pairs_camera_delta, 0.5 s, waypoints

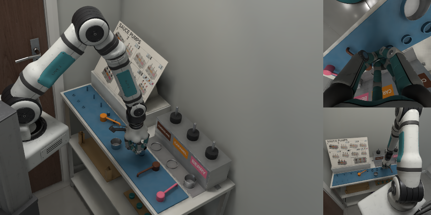R -108 179 1720, -4 74 67, 82 -37 44, 1, tips 0 -5 145, 9 -5 144, 6 8 148, -4 8 148, -8 -5 144. Base. Camera 1330, 9 -76 -64

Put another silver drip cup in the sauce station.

position x=+115 y=+26 z=+2 rotation rx=+2.8 ry=+3.2 rz=-3.4 grip=+10 thumb thumb_x=+0 thumb_y=+14 thumb_z=-9 index index_x=-17 index_y=+8 index_z=-12 middle middle_x=-14 middle_y=-20 middle_z=-17 ring ring_x=+15 ring_y=-22 ring_z=-19 little little_x=+12 little_y=+11 little_z=-10 | base forward=+0 left=+0 turn_left=+0.0
